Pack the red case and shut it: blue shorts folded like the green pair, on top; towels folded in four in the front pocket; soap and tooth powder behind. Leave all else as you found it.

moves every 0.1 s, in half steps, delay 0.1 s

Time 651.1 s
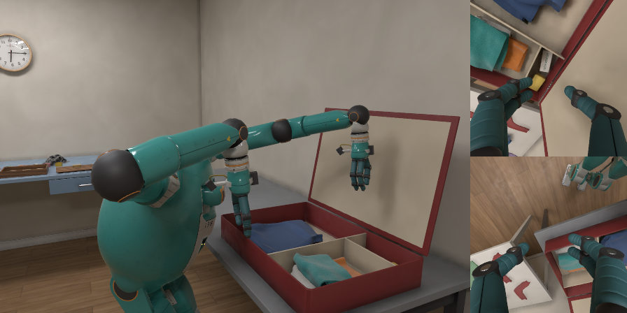C511 R508588456513599503487498599061t500460645i512539647m488539646e450544401 L612587539512599497562494578050t500534645i512467647m488467647e548544587

hold
hold
L481494517498502499500
L457492540496506500500
L439490558494508499500
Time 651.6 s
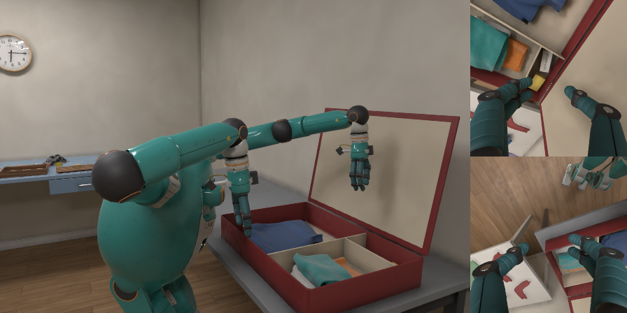C511 R509588456514599503487499599061t500460645i512539647m488539646e450544401 L610585542513599496563494577050t500534645i512467647m488467647e549544598

L433490561492510498500
L431490560494510499500
L431490560493508500500
L431492560493508500500
L430492561493510500500
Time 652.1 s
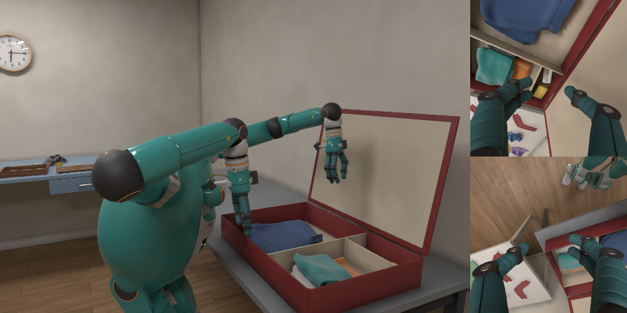C511 R508588456514599503487499599061t500460645i512539647m488539646e450543401 L592583558515598489569498572050t500534645i512467647m488467647e542545627

L430490561493510500500
L433490561493510500500
L433492561493510500500
L431492560493510500500
L445492547
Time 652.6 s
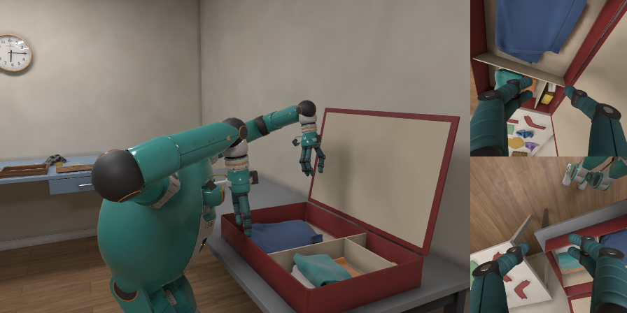C511 R508588456514599503487499599061t500460645i512539647m488539646e450543401 L574581574514597481575502566050t500534645i512467647m488467647e526544649

L474496522499504502500
hold
L503500499500500500500
hold
hold
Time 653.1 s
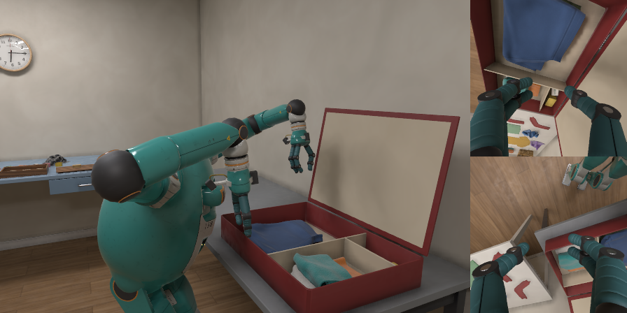C511 R509588456514599503487499599061t500460645i512539647m488539646e450544401 L569580579514597479577503564050t500534645i512467647m488467647e523544652

hold
L493492533490502494500
L486484565479504488500
L480480583477506484500
L480482583477506484500
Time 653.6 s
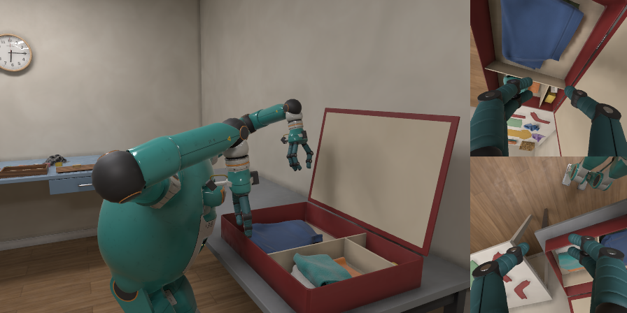C511 R509588456514599503487499599061t500460645i512539647m488539646e450543401 L567578588519593470578505562050t500534645i512467647m488467647e507543663

L482482580476506486500
L483482578476506486500
L485482579477504484500e393482515
L484482581477504484500
L482482580477506484500
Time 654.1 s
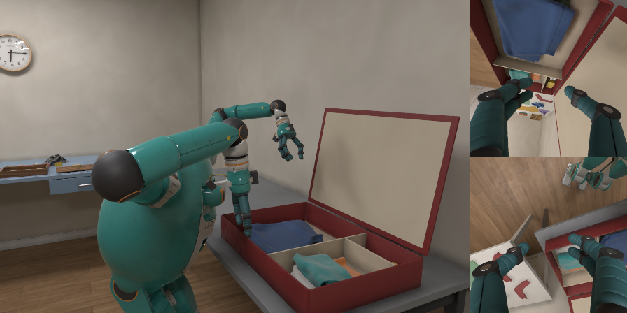C511 R508588456514599503487499599061t500460645i512539647m488539646e450543401 L563573609529581449582507557050t500534645i512467647m488467647e476537670

L482482580477506484500
L482482580477506484500
L486484577477506484500
L502484565476506482500
L518482554474506481500i500501500m500501500
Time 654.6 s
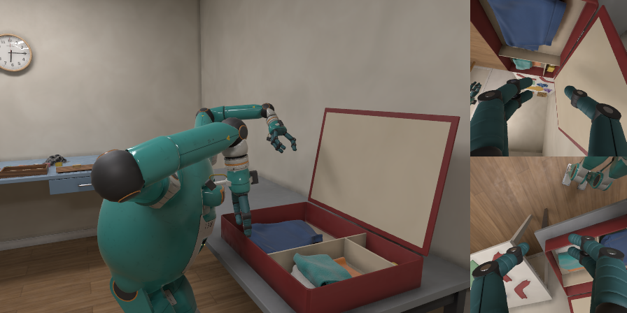C511 R508588456514599503487499599061t500460645i512539647m488539646e450543401 L559568630536563431585507552050t500534645i512467647m488467647e463539670

L526482547474504481500
L527482545474504481500
L525482544474504481500t500496499i500503499m500503499
L527482545474504481500t500499500i500501500m500501500
L527482545474504481500t500497500i500503500m500503500
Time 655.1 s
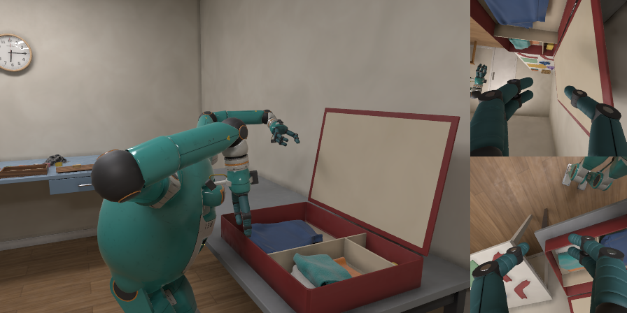C511 R508588456514599503487499599061t500460645i512539647m488539646e450543401 L566562642542537417588504546046t500532645i512469646m488469646e470543672

L527482545473504478500t500501500i500501500m500500501
L527482545473502478500t500500501i500499500
L527482545474502481500i500499500
L525482544474504481500
L527484541474504481500
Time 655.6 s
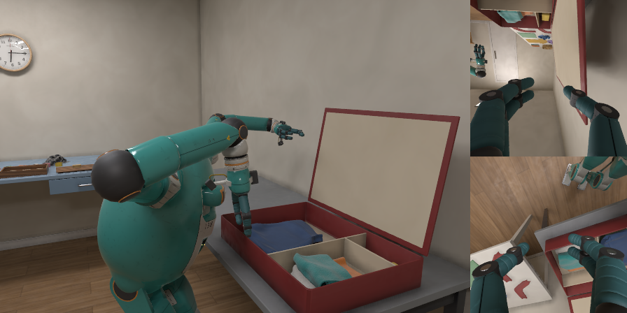C511 R508588456514599503487499599061t500460645i512539647m488539646e450543401 L573556654543508410590499543046t500532646i512469647m488469647e485545671

L538492526475500491500
L547500511476498502500
L551504504475500507500
L552504502475500507500
L552504502475498507500
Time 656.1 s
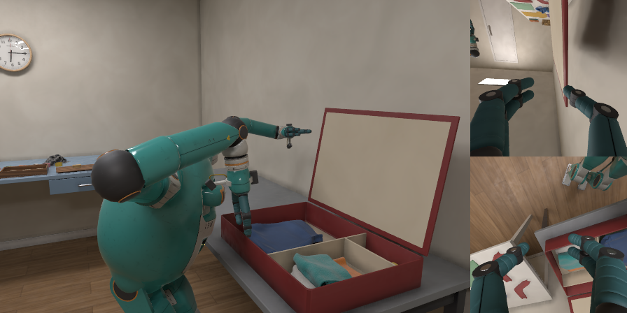C511 R508588456514599503487499599061t500460645i512539647m488539646e450544401 L585555659543486411590506542046t500532646i512469647m488469647e504549666

L547504502475498507500
L530504501484500504500
L512502500
hold
hold
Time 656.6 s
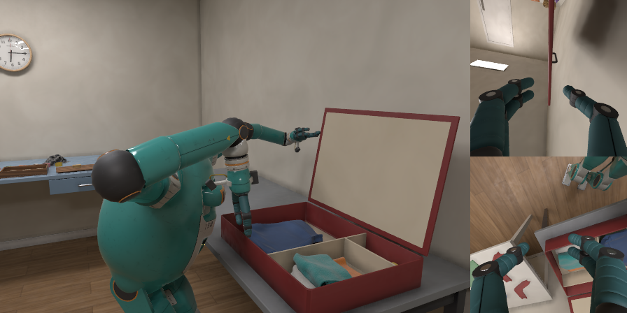C511 R508588456514599503487499599061t500460645i512539647m488539646e450543401 L593556660544476414590516541046t500532646i512469647m488469647e511554663

L510500483t500497500i500503500m500504500
L524500463499500502500t500496499m500504499
L529500454i500503500m500504499
L527500458t500495500i500505500m500506500
L521500464i500505500
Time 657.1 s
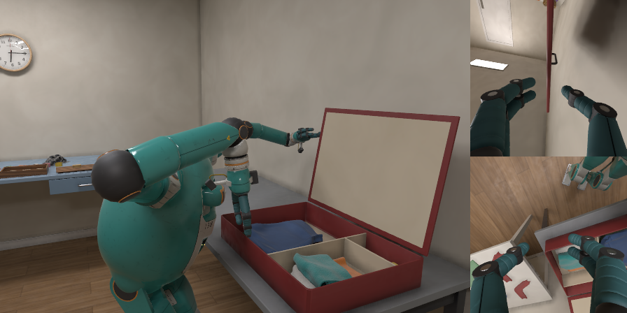C511 R508588456514599503487499599061t500460645i512539647m488539646e450544401 L598556652544475414590517541039t500528645i512472647m488473646e511551663

L517500470499498502500t500496500i500505500m500505500
L513500473t500495500i500505500m500505500
L512500475t500498500i500502500m500501500
L509500484t500496499i500502499m500503499
Lt500498500i500502500m500502500
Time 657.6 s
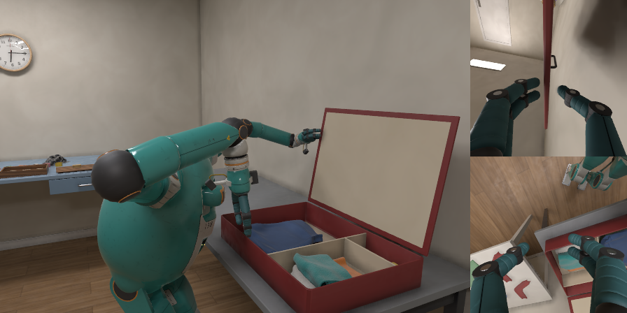C511 R508588456514599503487499599061t500460645i512539647m488539646e450544401 L602556644545475414589518542027t500522645i512479647m488479647e510550663

L500500500t500497499m500503499
Lt500498500i500502500m500502500
Li500501500
Lt500496499i500503499m500503499
Lt500500501i500501500m500501500
Lt500497499i500503499m500503499
Lt500501501i500499501m500499501
Lt500497499i500502500m500501500
Lt500500501i500501501m500500501
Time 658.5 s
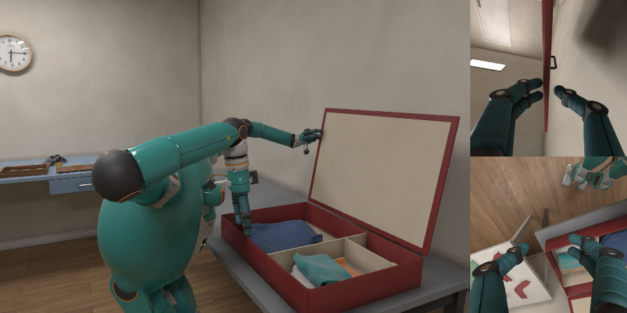C511 R508588456514599503487499599061t500460645i512539647m488539646e450544401 L602556644545475414589518542016t500516645i512483647m488484646e510550663

Lt500498500i500501500m500501500
Li500502500m500502500
Lt500498499
Lt500500501i500502500
Lt500498500m500501500
Lt500495499i500504499m500504499
Lt500501500i500501500m500500501
hold
Lt500503501
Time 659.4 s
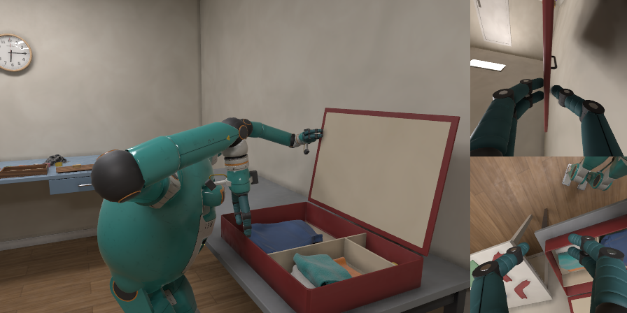C511 R508588456514599503487499599061t500460645i512539647m488539646e450544401 L602556644545475414589518542012t500514645i512485647m488485647e510550663

L500500500
L497500498501500498500
L493498496502500497500
L487498495503500495500m500500499
L483498493503500495500
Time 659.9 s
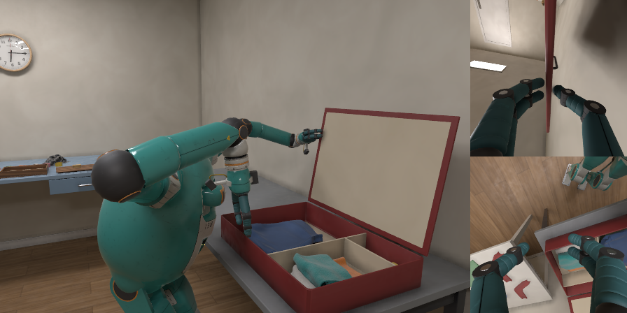C511 R508588456514599503487499599061t500460645i512539647m488539646e450544401 L600556643545476414589515542014t500516646i512485647m488485647e508549664

L478496490504500493500
L475496488505500491500
L469496485506500490500
L466498483505500487500t500498499
L463498484505500487500
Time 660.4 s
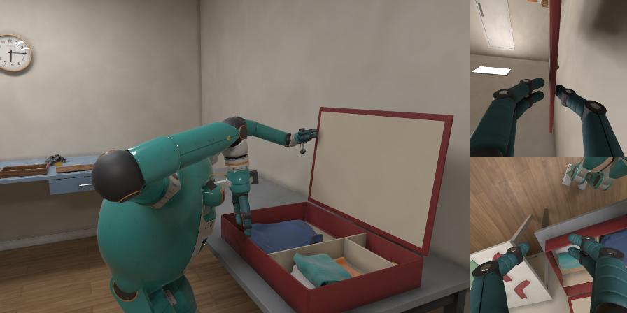C511 R508588456514599503487499599061t500460645i512539647m488539646e450544401 L593555640543475413590505543014t500517646i512486647m488485646e500547667

L460500482508502486500
L460500482508502486500
L460502482508500486500
L460504482506500485500
L460504482506500485500t500498500
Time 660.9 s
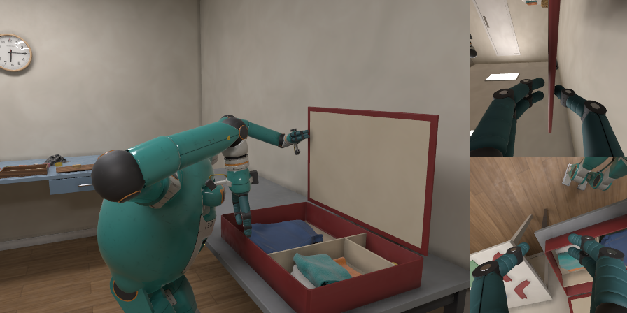C511 R508588456514599503487499599061t500460645i512539647m488539646e450544401 L582555635539475411590490542013t500516645i512486647m488485646e490545670

L460506482508500486500
L461506480508500486500t500499500e463504509
L463508481508500486500t500501500
L462510483506500485500
L462514483508500486500
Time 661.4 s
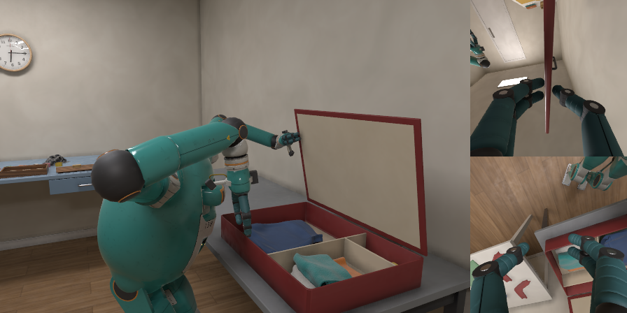C511 R508588456514599503487499599061t500460645i512539647m488539646e450544401 L571557630536476410588475541013t500515645i512485647m488485646e480546672

L463512481508500486500
L463514481508500486500
L463516484508500486500
L463516484506500485500
L464516482506500485500
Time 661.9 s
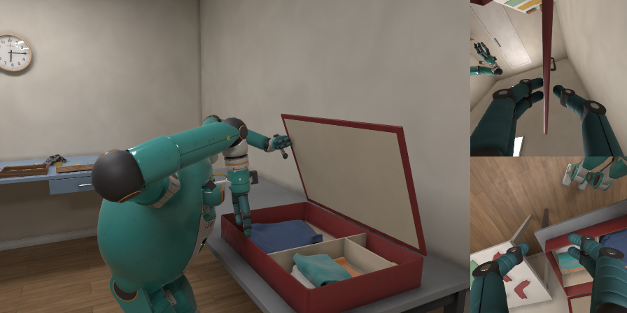C511 R508588456514599503487499599061t500460645i512539647m488539646e450544401 L560560625533477408583461540014t500516645i512485647m488485646e472546673

L464518482508500486500
L466520483508500486500
L466522483508500486500
L466524483508502486500
L468524484506500485500m500501500
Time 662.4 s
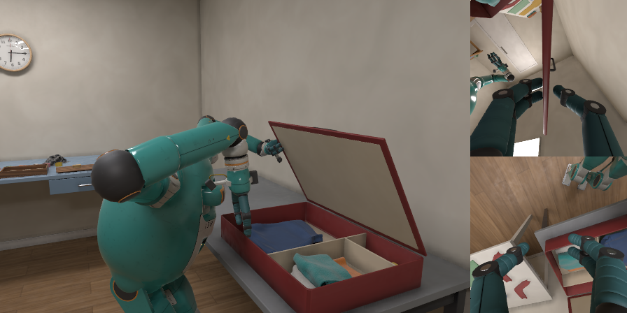C511 R508588456514599503487499599061t500460645i512539647m488539646e450543401 L550566620529479407577447536014t500516645i512485647m488485646e465547673

L469524485506500485500i500502499
L469526485508500486500
L469528485508500486500m500502500
L471528486508500486500
L471528486508500486500i500503499e492496498
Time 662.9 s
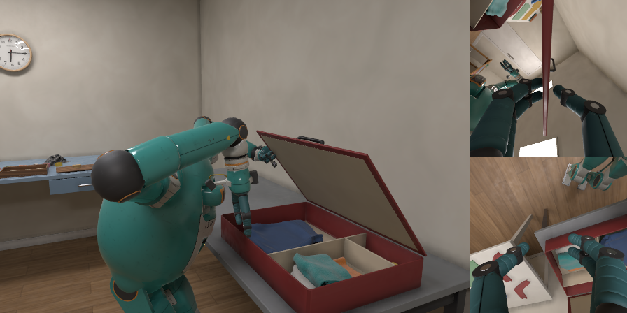C511 R508588456514599503487499599061t500460645i512539647m488539646e450543401 L542573616527481406569435533014t500516645i512485647m488485647e461547673

L473530487509502484500m500502500e497492498
L473530487511502485500e502490497
L475532488512504486500e506486497
L475532488514506487500
L477532487515506486500
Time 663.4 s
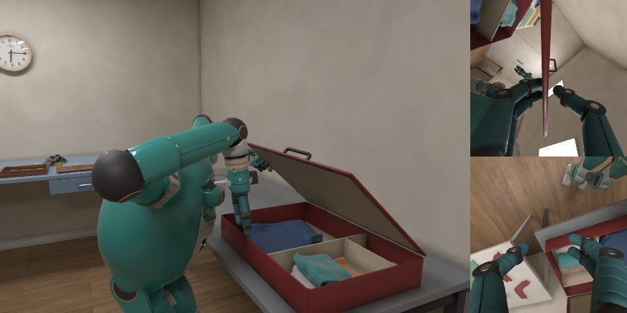C511 R508587456514599503487499599061t500460645i512539647m488539646e450543401 L534581612522487403560424524014t500516645i512485647m488485647e461545672

L479534488515506486500i500504500
L479534488517506487500e508490498
L479536488516506488500e511484497
L481536489516506488500i500504499m500503499
L483536490517506487500
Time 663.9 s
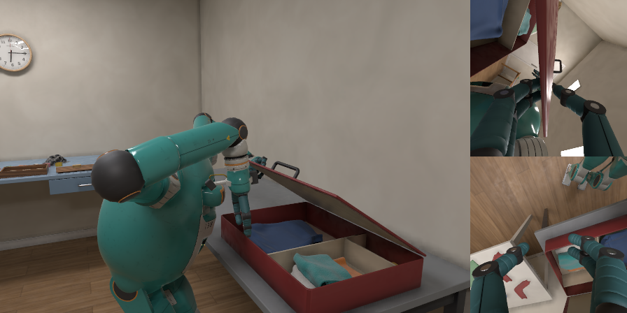C511 R508588456514599503487499599061t500460645i512539647m488539646e450544401 L527591609515499401551414509014t500516645i512485647m488485647e462543672

L483536490517504487500
L484538491517504487500i500504498
L484538491517504487500m500503498
L486540492517504487500
L488540493516504488500e512490500
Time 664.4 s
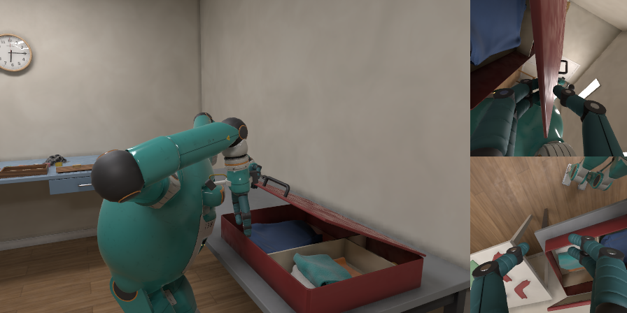C511 R508588456514599503487499599061t500460645i512539647m488539646e450544401 L522602606512512401539408494013t500516645i512486647m488486646e462543672

L488540493518504489500m500502499e513488498
L490540494519502488500
L490540494517502487500
L493536496516502488500
L495532497514502492500
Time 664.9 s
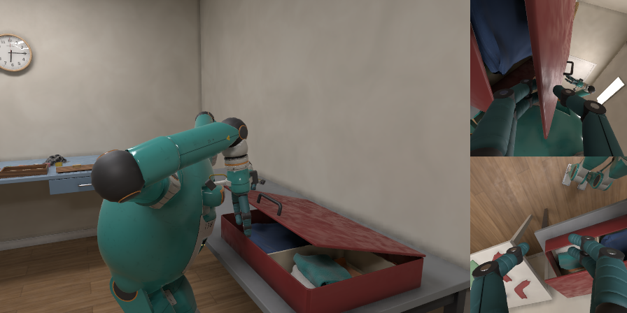C511 R508588456514599503487499599061t500460645i512539647m488539646e450544401 L518613605511525404528406479013t500516645i512486647m488486646e464541671

L497524498511500493500i500503498
L497520498508500493500
L497516501506500494500m500502500
L500512500504502498500i500503499
L500504500503500499500
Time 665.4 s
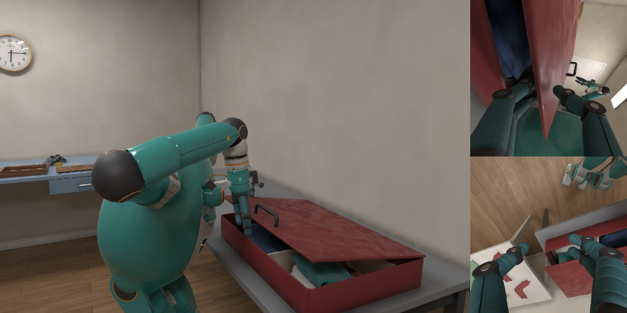C511 R508588456514599503487499599061t500460645i512539647m488539646e450544401 L517618604512531406522406472014t500516645i512485646m488485647e465542672

Li500504499m500503499
hold
L502500501m500504499
hold
L498506503504502498500i500505498
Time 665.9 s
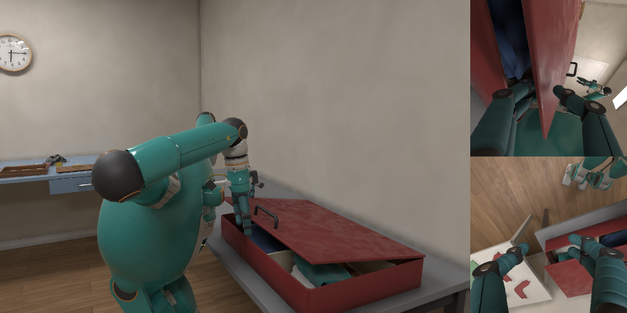C511 R508588456514599503487499599061t500460645i512539647m488539646e450544401 L517619604512531406522407472014t500516645i512485647m488485647e465542672

L494514506507502495500m500504498
L492518509510500494500m500504498
L492518509509500496500
L492516509507500495500
L493514508505500496500
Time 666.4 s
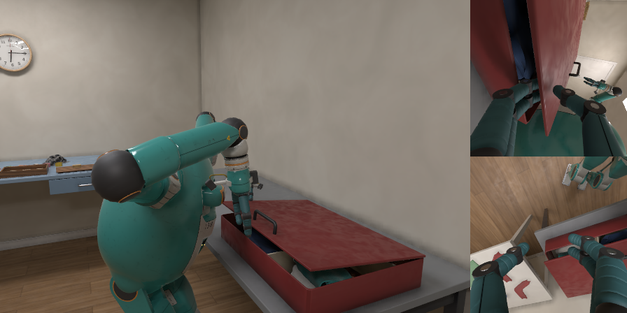C511 R508588456514599503487499599061t500460645i512539647m488539646e450544401 L516623606513537408518408465013t500516645i512486646m488486647e465541671

L494512506505500496500i500504499
L494512506505502496500
L495508509504500498500
L495504509i500504499
L494502510
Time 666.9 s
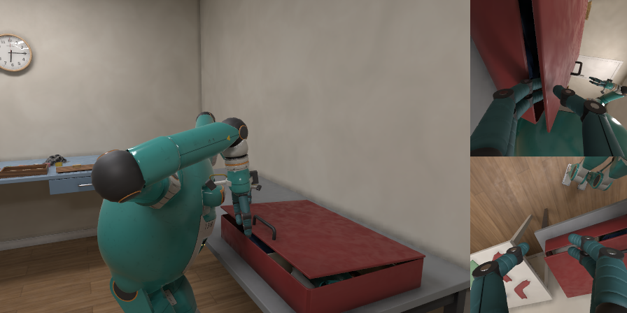C511 R508588456514599503487499599061t500460645i512539647m488539646e450544401 L514626608514540409515409462013t500516645i512486647m488486646e464542672

L494502510501500498500
L495502509m500503499
L496502507
L497502510e505494499
L497502510m500501500e510492499
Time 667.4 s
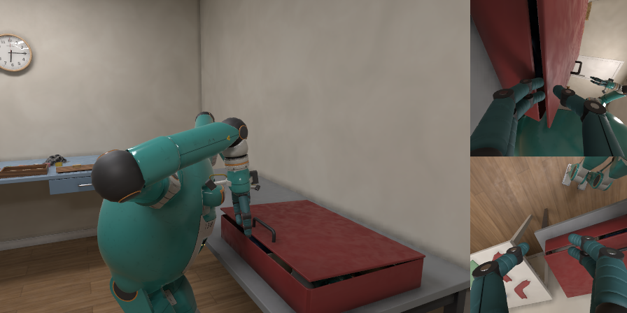C511 R508588456514599503487499599061t500460645i512539647m488539646e450544401 L513627610515540410515409462013t500516645i512484648m488488646e464541671

L497500505501502498500m500498501e507492500
L498498503i500509497e505494499
L497500505i500510496e503496499
L496502507e498498499
L496504507501498498500i500502499m500499500e498500499
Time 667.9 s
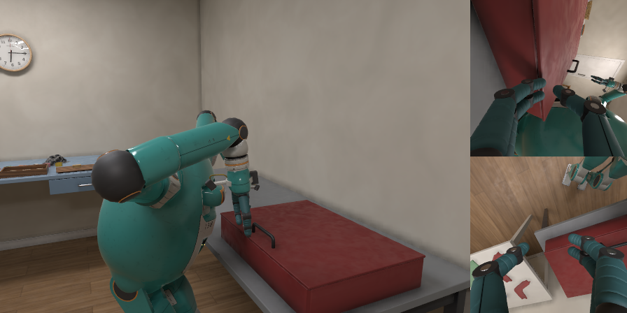C511 R508588456514599503487499599061t500460645i512539647m488539646e450543401 L512627612514540410514409462010t500516645i512490645m488486647e466540671

L496506507i500497501
L497504505501500498500i500495502
L496504507
L494502510
L493502512
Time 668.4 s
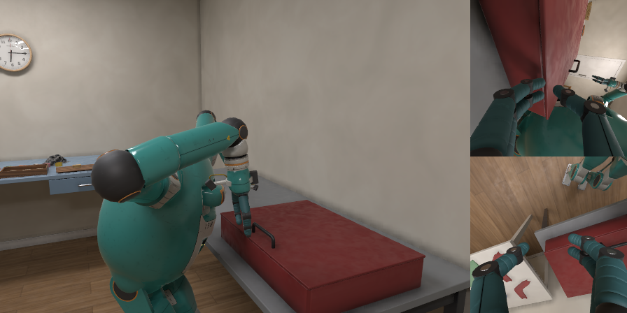C511 R508588456514599503487499599061t500460645i512539647m488539646e450544401 L511628614515541410513409461013t500516645i512486646m488486647e465540671

L495502509
hold
hold
hold
Rt500496500i500504500m500504500 L492494518502500501500t500507500i500493500m500493500
L484488537505500503500t500504500i500495500m500496500
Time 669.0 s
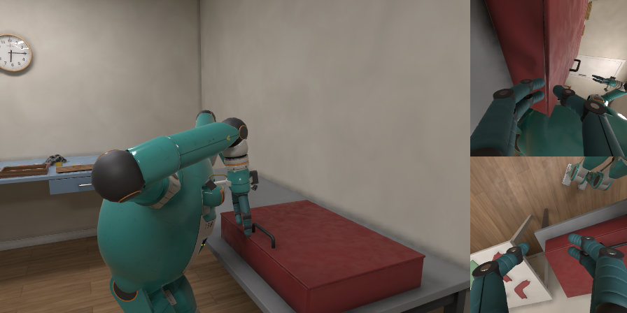C511 R508588456514599503487499599061t500460645i512539647m488539646e450544401 L511628615515541410513409461013t500516645i512486647m488485647e464539671

Rt500493500i500507500m500507500 L479488545506500506500t500511500i500488500m500489500
R500500500t500497500i500504500m500504500 L480486544504502505500t500503500i500496500m500496500
Rt500493500i500507500m500507500 L484480537505502507500t500510500i500490500m500490500
Rt500496500i500504500m500504500 L485474531506502510500t500503500i500497500m500496500
Rt500493500i500507500m500507500 L484470528505502512500t500511500i500489500m500489500
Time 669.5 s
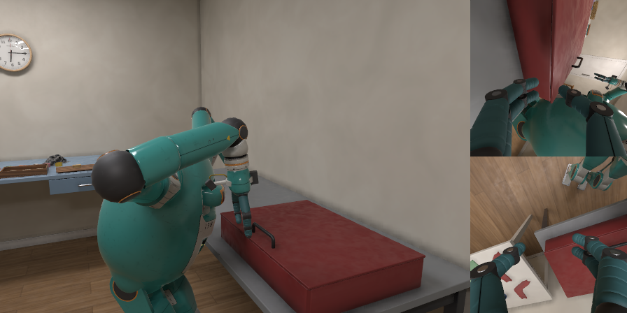C511 R509588456514599503487499599078t500452645i512547647m488547646e450544401 L506624626512546412517412456036t500527646i512474647m488474647e458534668

Rt500497500i500503500m500503500 L485470526503502511500t500503500i500497500m500496500
Rt500493500i500508500m500507500 L487470527504504509500t500510500i500490500m500490500
Rt500497500i500503500m500503500 L487470527506504510500t500503500i500497500m500497500
Rt500492500i500508500m500508500 L487470527505502512500t500511500i500489500m500489500
Rt500498500i500502500m500502500 L485470526503502511500t500503500i500496500m500497500
